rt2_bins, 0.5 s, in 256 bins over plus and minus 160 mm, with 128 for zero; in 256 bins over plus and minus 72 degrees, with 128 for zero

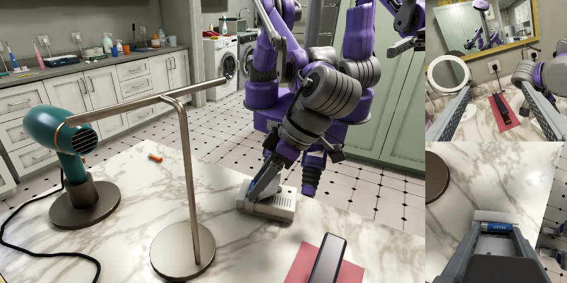R 565 19 868, 6 -44 -90, -99 -12 0, 49. L 443 251 1134, 93 -37 -7, -38 -92 -14, 80. Camera 974 143 1205, -77 -43 -47, -47 88 -4

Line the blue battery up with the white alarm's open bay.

0 127 128 133 127 127 128 52 128 128 128 128 128 128 0
